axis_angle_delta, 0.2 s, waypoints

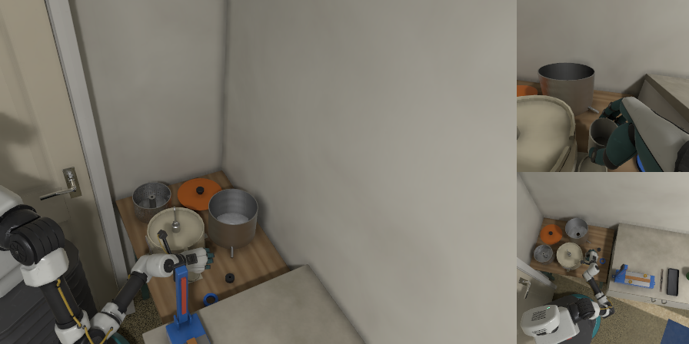R 439 -354 107, 48 25 -84, 68 -71 18, 50, tips 15 13 124, 21 77 125, 4 78 125, -13 73 121, -28 73 109. Base. Camera -327 -922 1390, 67 32 -67, 49 -87 8

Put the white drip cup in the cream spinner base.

position: -1.5 1.9 -1.4; rotation: 0.35 -0.02 0.94 1.2; gripper: 3.6; thumb: 0.0 1.5 -0.2; index: 0.0 -0.7 -0.1; middle: 0.0 -0.6 -0.1; ring: 0.0 -0.2 0.1; little: 0.0 0.0 0.0
base: 0.0 0.0 0.0
